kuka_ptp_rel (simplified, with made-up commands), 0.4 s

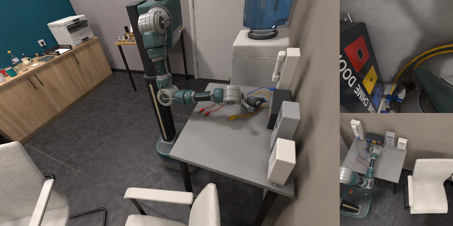R joints 6 14 2 94 52 -69 134, 570 -131 44, 72 70 -6, -11 3 -99, 0, tips 14 37 124, 16 59 125, 7 45 63, -10 43 56, -22 41 51. Torso joints 750. Base. Camera 473 -906 624, -38 67 -64, 92 36 -17

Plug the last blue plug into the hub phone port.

PTP_REL {A1 2.12, A2 -0.34, A3 0.34, A4 -2.13, A5 0.63, A6 -2.33, A7 3.14}
GRIP(0.1)
